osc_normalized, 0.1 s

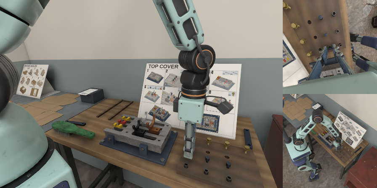R 413 -164 33, -1 0 -100, -97 -26 0, 22. Base. Camera 53 -311 360, 68 64 -34, 67 -74 -6

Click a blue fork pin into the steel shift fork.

[0.000, 0.000, 0.000, 0.000, 0.000, 0.000, 1.00, 0.000, 0.000, 0.000]
